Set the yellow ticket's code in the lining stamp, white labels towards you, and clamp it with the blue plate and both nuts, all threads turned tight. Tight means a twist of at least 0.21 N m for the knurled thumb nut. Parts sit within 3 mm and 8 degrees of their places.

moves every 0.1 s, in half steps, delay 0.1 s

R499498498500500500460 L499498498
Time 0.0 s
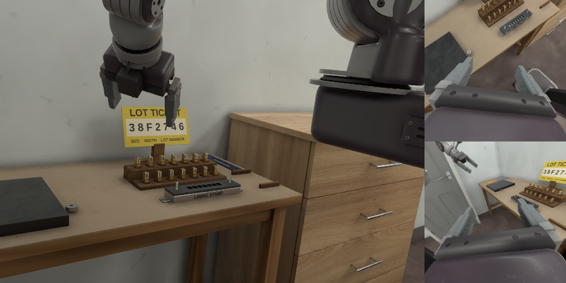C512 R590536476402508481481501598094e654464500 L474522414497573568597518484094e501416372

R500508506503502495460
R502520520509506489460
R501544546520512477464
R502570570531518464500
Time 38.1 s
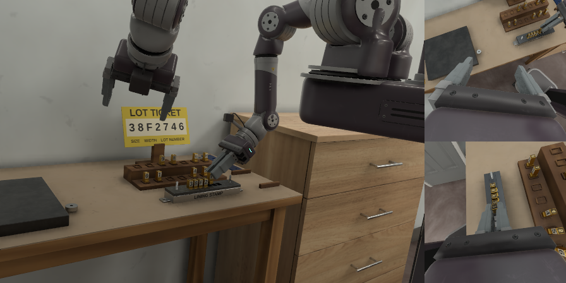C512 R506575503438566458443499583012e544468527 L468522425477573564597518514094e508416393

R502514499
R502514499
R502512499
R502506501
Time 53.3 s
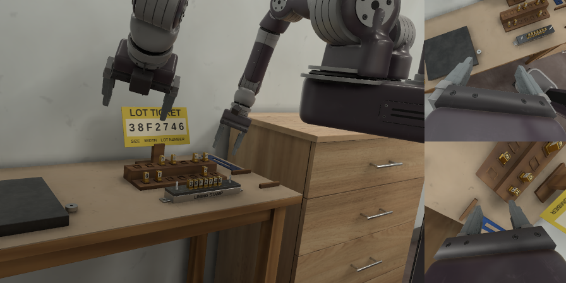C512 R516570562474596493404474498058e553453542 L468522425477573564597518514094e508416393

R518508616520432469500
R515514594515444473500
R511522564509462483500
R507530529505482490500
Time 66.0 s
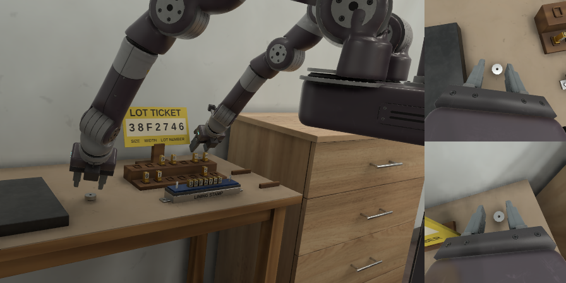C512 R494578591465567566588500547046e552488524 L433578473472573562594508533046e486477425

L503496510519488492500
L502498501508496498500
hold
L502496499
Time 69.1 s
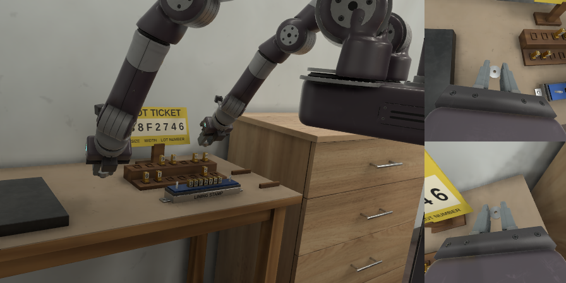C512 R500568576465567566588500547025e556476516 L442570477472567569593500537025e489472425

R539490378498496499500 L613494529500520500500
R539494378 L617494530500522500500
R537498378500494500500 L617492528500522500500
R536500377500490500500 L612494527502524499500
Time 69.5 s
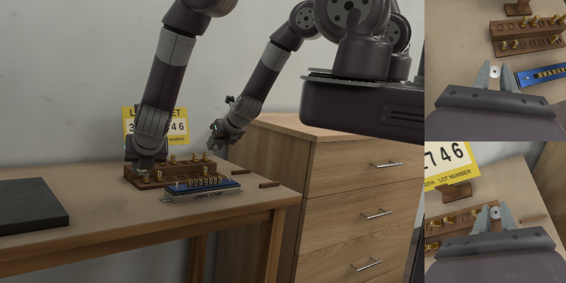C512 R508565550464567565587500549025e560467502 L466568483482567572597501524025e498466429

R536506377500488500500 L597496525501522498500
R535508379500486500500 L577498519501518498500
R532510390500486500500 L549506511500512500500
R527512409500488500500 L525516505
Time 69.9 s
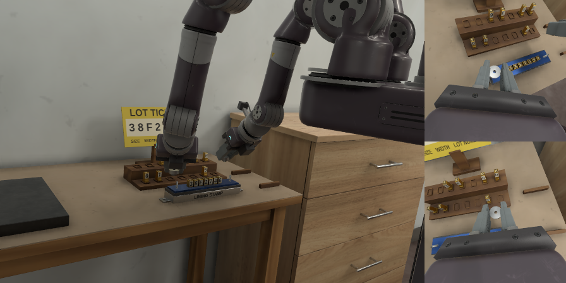C512 R516567524458567562583500556025e558461489 L485568488493567574600500510025e504463434

R516518443500492500500 L509512502
R509522472 L502506499
R505516490498498501500
R503506497
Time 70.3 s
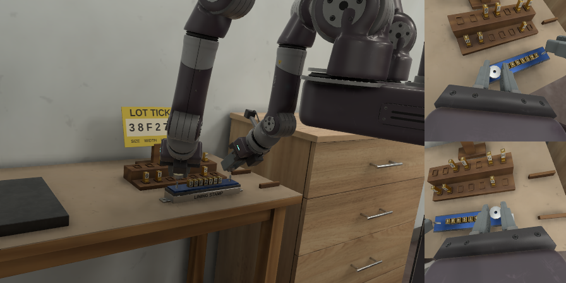C512 R519571514455567560580500560025e557464480 L486571488494567574600500509025e505466435

hold
hold
L502498501
R504500499 L501500504
R504502501e489502499 L500502508
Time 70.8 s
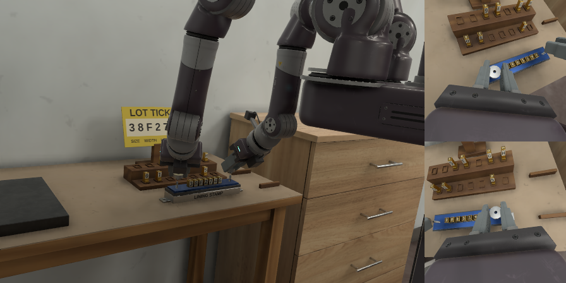C512 R519571514455567559580500561025e557464480 L486571488494567574600500509025e505466435

R504504501e485504500 L500504508
R504506501e489506499 L501504504
R502506499e490506501 L502506499
R502506499 L502506499
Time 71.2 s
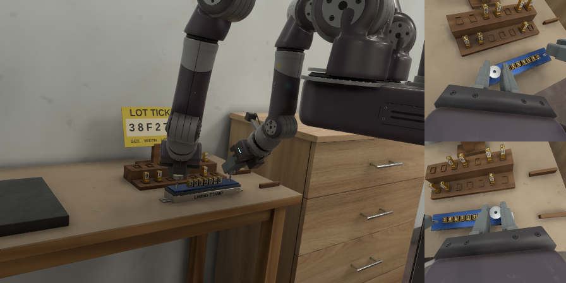C512 R519572514455567559580500560025e555465480 L486572490494567574600500509025e505467436

R502508499 L502508499
R502510499 L502510499
R502510499 L502510499
R502510499e487510500 L502510499
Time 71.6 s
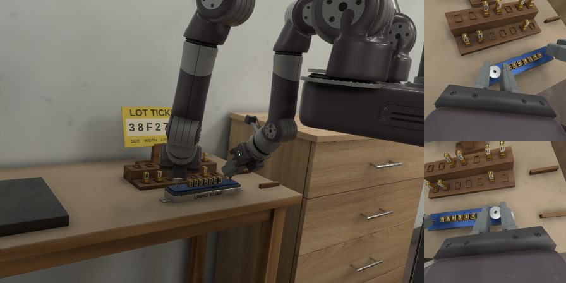C512 R520575514455567559580500561025e553467480 L486574490493567574600500509025e505469436

R502510499 L504510499
R502510499 L504510499
R502498499 L502498499
hold
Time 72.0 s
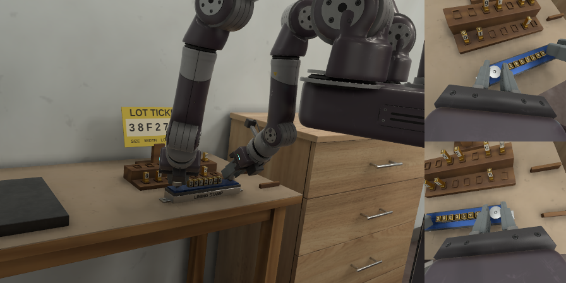C512 R520577514455567560580500560025e552469480 L486576490493567574600500509025e505471436

hold
hold
hold
hold
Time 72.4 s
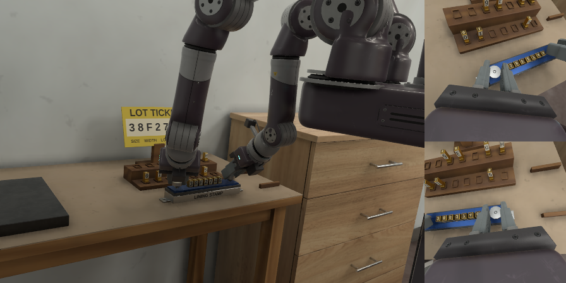C512 R520577514455567559580500560025e552469480 L486576490493567574600500509025e505471436

hold
L502502499
R501500498500500500510 L504504499500500500510
R501498498500500500509 L504502499500500500509
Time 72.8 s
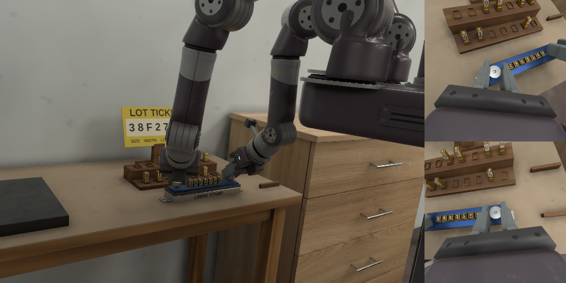C512 R520577514455567559580500560025e552469480 L486576490494567574600500509025e505471436

R502498499
hold
R502496499
R502486499 L502486499
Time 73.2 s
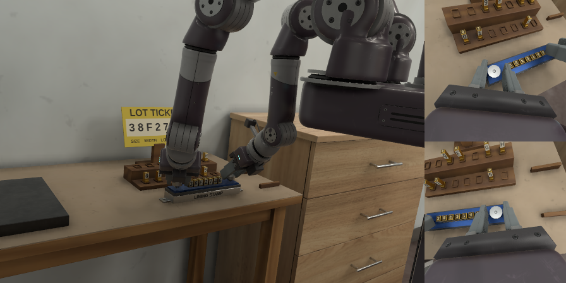C512 R520577514455567559580500560034e552469480 L486577490494567574600500509034e505472436

R502476499497500497500 L502474499498502499500
R502480501490502486500 L502476499488502495500
R504488501482504474500 L504484501474504491500
R507496502472508462500 L506494500458506483500
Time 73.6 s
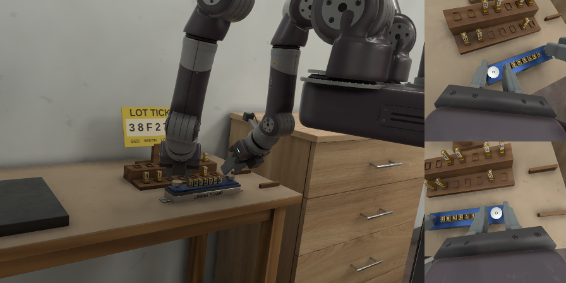C512 R520573514461573556580497560034e552464481 L487573489496572570600498508034e505467436

R509502502465508454500 L508502498446508480500
R508500500464508454500 L505504494444508481500
R508498498467506460500 L505502494451506483500
R505498496471506465500 L505500494456504486500
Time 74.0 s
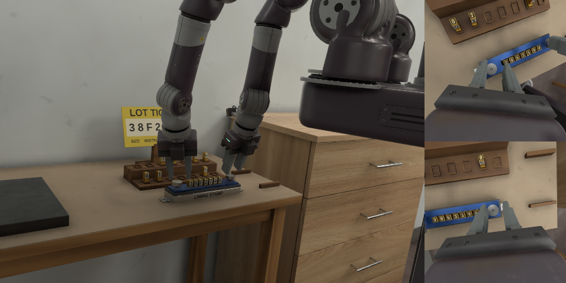C512 R521573514489592537581486558034e544453489 L487573489510591539599487505034e501457447

R507498496473506466500 L507500494458506485500
R508500493471504479500e466492548 L503502489460504497500e496508522
R503504491464502498500 L498504486465500517500
R498502492469500509500 L498502492476500524500
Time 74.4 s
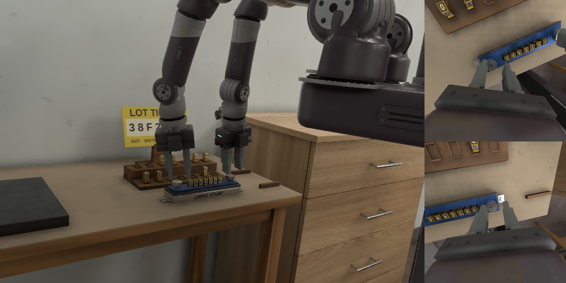C512 R521573513508598515579484559034e532448499 L487573488516598510598483507034e499455457

R499502496480500510500 L499502498485500521500
R498500494486500510500 L497502497492500517500
R498500494492500509500 L497500497495500512500
R501500498
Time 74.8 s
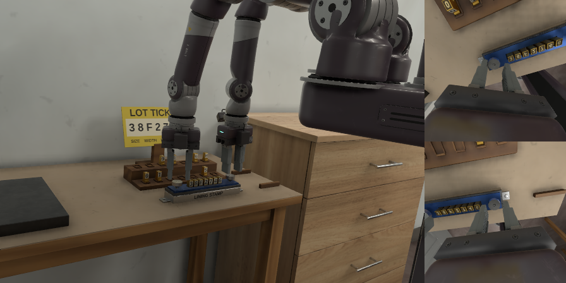C512 R521574512501600501580498560034e531447507 L487574487501600501600499508034e505455462

R504500499498500501500
hold
hold
hold
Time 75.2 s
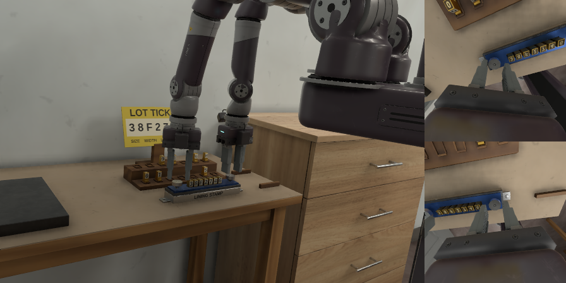C512 R521574512500600501580500560034e531447508 L487574487500600500600500508034e506454463

hold
hold
L499500498
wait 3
R500506500500500500500 L502502499
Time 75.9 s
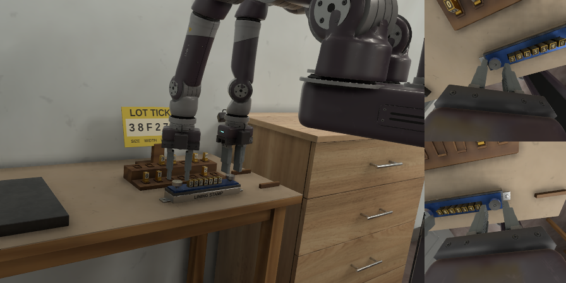C512 R521574512500600501580500560034e531447508 L486574487500600500600500508034e505455463

R499512502 L501506502502498501500
R500518500 L499512502
R502520499 L500516500500500500500
R504516499 L501516498
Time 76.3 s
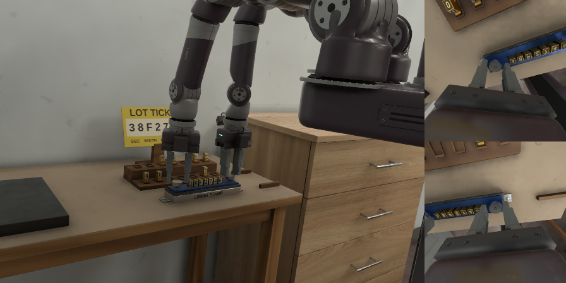C512 R520577513500600500580500560034e530450509 L486576488500600501600500508034e505456463

R502510499 L502512499
R501504498
hold
L501498498
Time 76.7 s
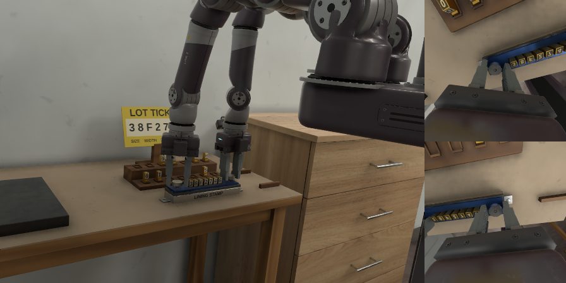C512 R520579513500600500580500560034e530452509 L486579488500600500600500508034e505459463

R504500499502498501485 L501498498500500500485
hold
hold
hold
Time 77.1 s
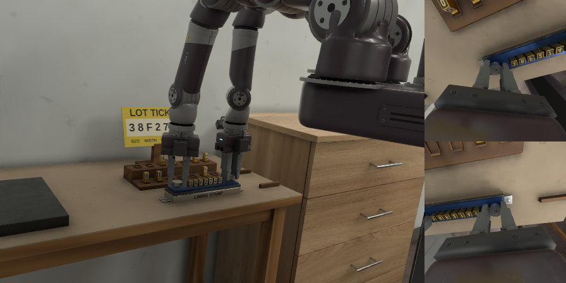C512 R520579513500600500580500560025e530453509 L486579488500600500600500508025e505459463

R502498499502500501492 L502498499500500500492
hold
hold
hold
R502500499502516499500 L502500499500514500500
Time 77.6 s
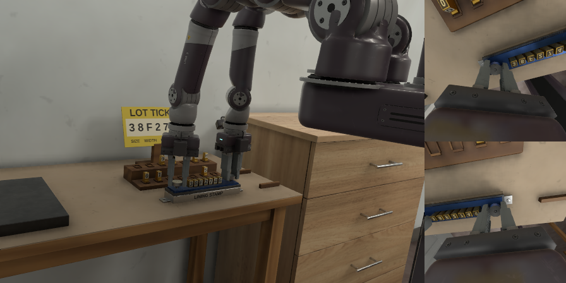C512 R520579513500600500580500560025e530453509 L486579488500600500600500508025e505459463

R502500499502536501500 L502500499501536502500
R502500499502566501500 L502500499501566502500
R502500499502590501500 L502500499500590500500
R502500499501602502500 L502500499500602500500
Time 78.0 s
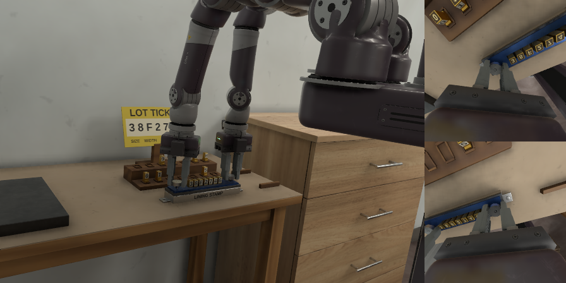C512 R520579513500600501593500536025e531453509 L486579488499600501598501481025e505459463

R502500499500606500500 L502500499500606500500
R501500498502602499500 L502500499500604500500
R501500498502604501500 L502500499500604500500
R500500500502604501500 L502500499500606500500
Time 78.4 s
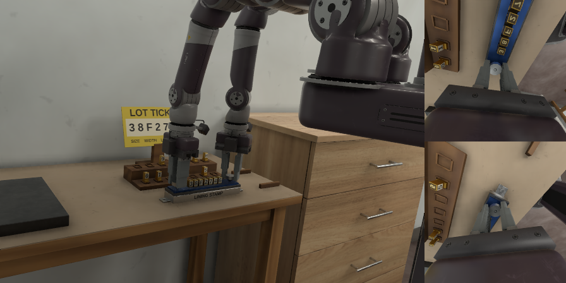C512 R520579513500600500592500461025e532453509 L486579487500600501557501418025e505459463

R500500500502604499500 L500500500501606502500
R500500500502604501500 L500500500501606502500
R500500500502606501500 L500498500501606502500
R500500500502604499500 L501498502501604502500
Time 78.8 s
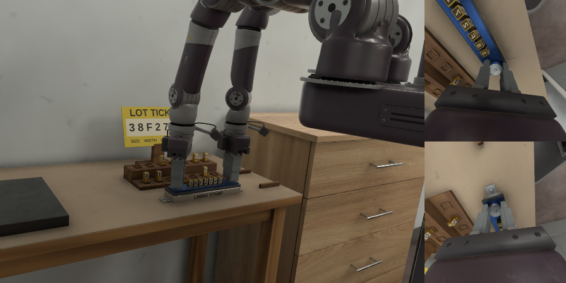C512 R521579512500600500537500407025e533453508 L486579487500600501482501402025e505459463

R500500500502606501500 L501498502501606502500
R500498500502604501500 L501498502501604502500
R500498500502604501500 L501498502501604502500
R500498500501604502500e519506492 L501498502501606502500e498500501
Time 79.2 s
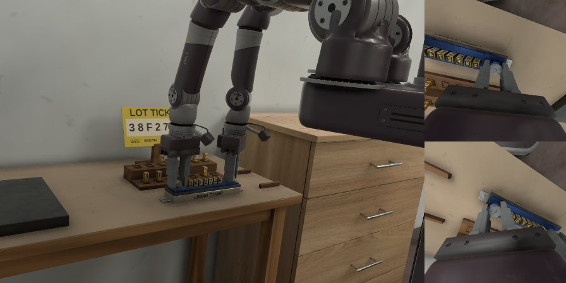C512 R521579512500600501460501408025e534453508 L486579487500600500418500443025e505459463

R501498502501604502500 L502498501501604502500
R501498502501604502500 L502498501501604502500
R501498502501604502500 L502498501501604502500
R501498502502604501500 L502498501501604502500
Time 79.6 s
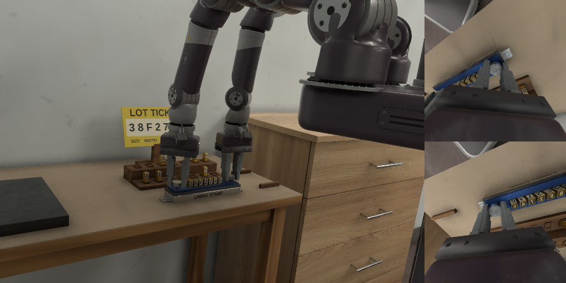C512 R520579512500600500407500464025e537454507 L486579487500600501402500519025e505459463

R501498502502606501500 L502498501501606502500
R501498502501606502500 L502498501501606502500
R501498502501604502500 L502498501501604502500
R501498502502606501500 L502498501501606502500
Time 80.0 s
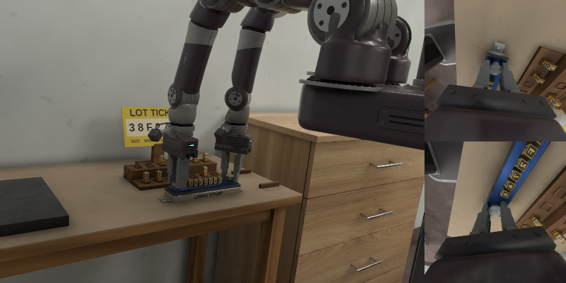C512 R520579512500600500409500541025e537454506 L486579487500600500444500583025e505459463

R502498501502606501500 L502498501501606502500
R502498501502604501500 L504498501501606502500
R502498501502598501510 L504498501501598502510
R502498501502560501509 L504498501502560499509
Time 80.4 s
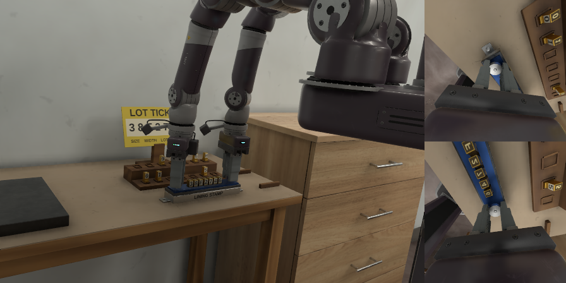C512 R520579512500600500465500594025e538455506 L486579487500600500521500598025e505459463

R502498501502522501500 L504498501502522499500
hold
R499498498500492500500 L499498498500492500500
R499498498499454498500 L499498498500454500500
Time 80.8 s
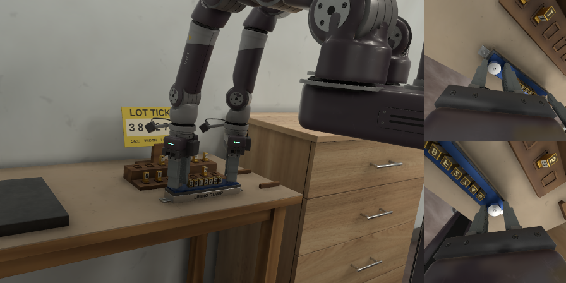C512 R520579513500600501492499600034e539455506 L487579488500600501546499589034e505459463

R502500499499414498500 L499498498500414500500
R504500499500396500500 L502498499500396500500
R502498499500392500500 L502498499500392500500
R499498498500392500500 L502498499500392500500
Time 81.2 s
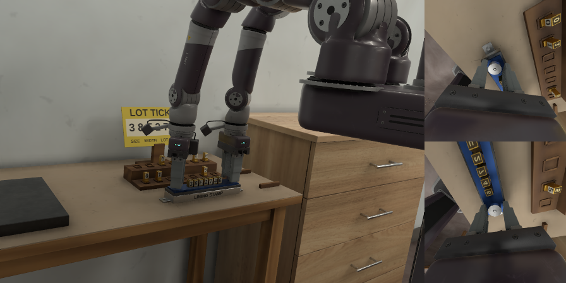C512 R521580513500600501442499582034e538455506 L486579488500600500495500600034e505459463

R501498498499394498500 L501498498500392500500
R502498499499392498500 L501498498502392499500
R502498499499390498500 L502498499502392499500
R501498498498392501500 L502500499499392498500
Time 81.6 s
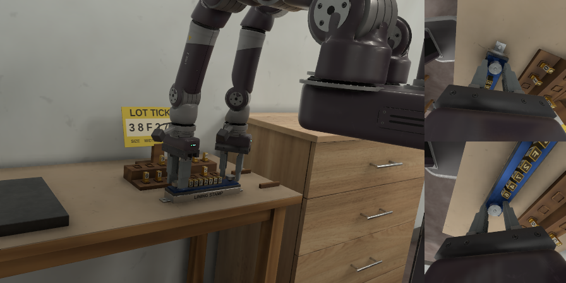C512 R520579513500600501401500514034e537454506 L486579488500600501424499565034e505459463

R501498498498392501500 L501500498499392498500
R500498500500394500500 L501498498500392500500
R502500499499390498500 L502498499500390500500
R502498499499392498500 L502498499500392500500
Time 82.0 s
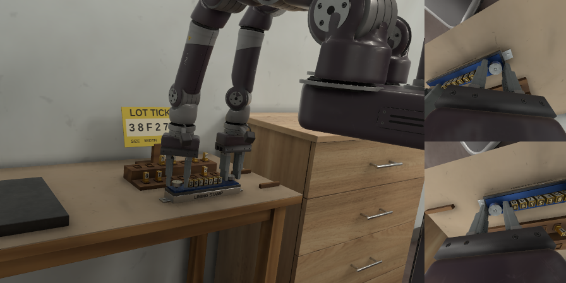C512 R520579513499600501422500438034e535454507 L486579488500600500401500488034e505459463

R502498499500392500500e502502499 L499498498502392499500e494498502
R501498498500392500500 L499498498502394499500
R501498498500392500500 L501498498500392500500
R502500499500392500500 L502498499500392500500
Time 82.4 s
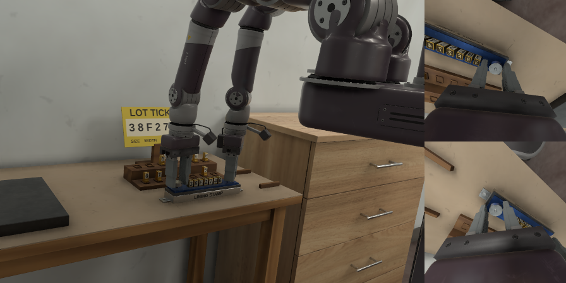C512 R520579513500600501492501400034e535453507 L486579488500600501440500420034e505459463

R500498500500392500500 L502498499502392499500
R501498498499392498500 L502500499502392499500
R501498498499394498500 L501498498499394498500
R502498499500392500500 L501498498499392498500
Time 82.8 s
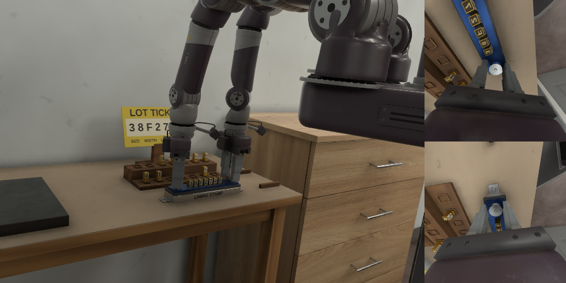C512 R520579513500600501567501426034e533453508 L486579488499600501517501401034e505459463

R502498499500392500500 L502498499500392500500
R501498498500394500500 L502498499500392500500
R501498498500394500500 L502498499502392499500
R502500499499394498500 L501498498502392499500
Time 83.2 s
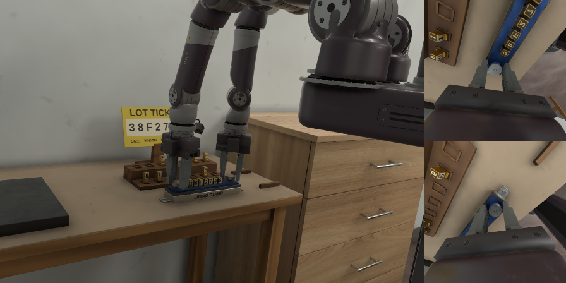C512 R520579513500600501600500498034e531453508 L486579488500600500583500445034e505459463

R502500499499398498500 L501498498500398500500
R502500499500424500500 L500500500500422500500
R501500498500452500500 L500500500500450500500
R503498497500478500500 L502498499500478500500
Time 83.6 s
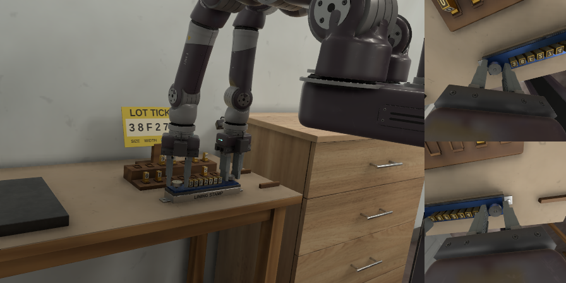C512 R520580513500600501576499565034e530453509 L486579488500600501599500514034e505459463

hold
hold
R502500499
hold
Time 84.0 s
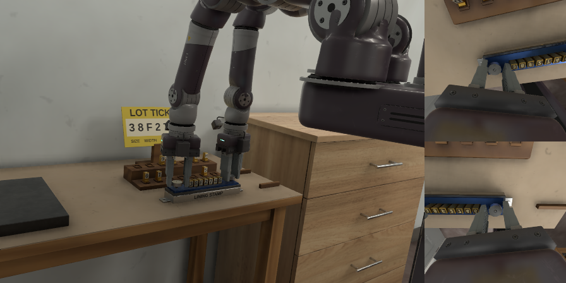C512 R520580513500600501569499572034e530453509 L486579488500600501597500524034e505459463

hold
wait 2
R503498497500500500485 L501498498500500500485
hold
hold
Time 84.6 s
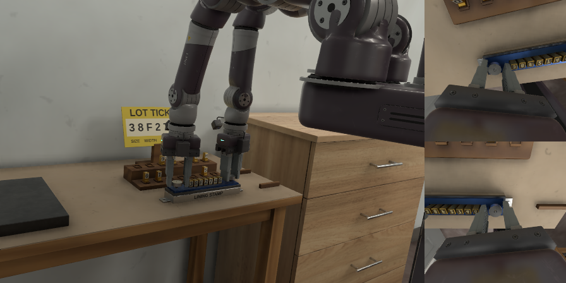C512 R520580513500600501569499572033e530453509 L486579488500600501597500524026e505459463

hold
R504500499500524500500 L504498499500524500492
R504500499501568502500 L504498499501568502500
R504500499501600502490 L502498499501600502500
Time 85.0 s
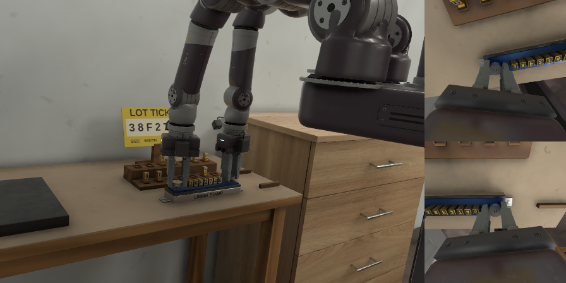C512 R520580513500600501574499567026e530453509 L486579488500600501599500517026e505459463

R501500498501610502500 L501498498500610500500
R501500498501610502500 L501498498500610500500
R501500498501612502500 L501498498499612502500
R501500498502610499500 L502498499501610502500
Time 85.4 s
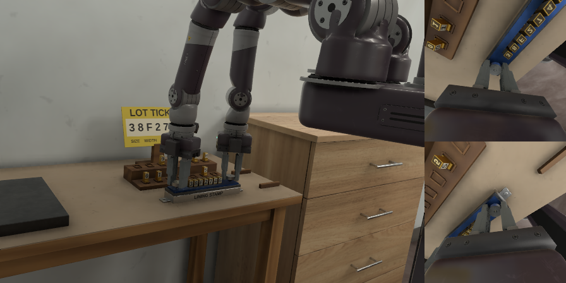C512 R520580513500600501600500494026e531453509 L486579488500600501582500442025e505459463

R501500498502608499500 L500498500500610500500
R499500498502610501500 L500498500500612500500
R500498500502610501500 L500498500500610500500
R500500500502610501500 L500498500501610502500
